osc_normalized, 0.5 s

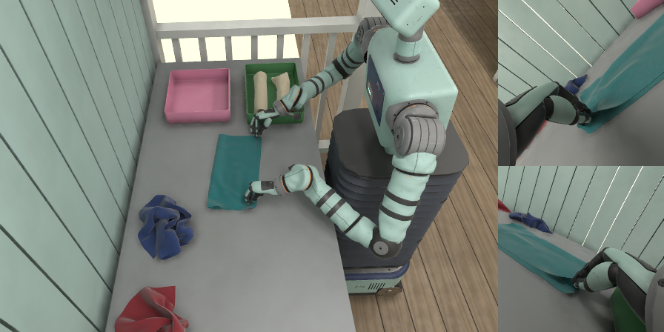R 451 -115 22, 37 44 -82, 91 0 41, 0, tips 8 36 104, 16 36 103, 3 41 106. L 481 178 24, 41 0 -91, -91 0 -41, 0, tips 12 -32 106, 18 -41 105, 3 -40 106. Base. Camera 483 920 1067, 0 -65 -76, -100 2 -2

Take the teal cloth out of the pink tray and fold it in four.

[0.000, 0.000, 0.000, 0.000, 0.000, 0.000, 0.62, -0.010, -0.152, 0.028, 0.008, 0.141, 0.026, -0.005, 0.115, 0.012, -0.006, 0.000, 0.002, 0.000, 0.000, 0.000, 0.59, -0.006, 0.160, 0.023, 0.007, -0.140, 0.022, -0.005, -0.123, 0.013, 0.000, 0.000, 0.000]
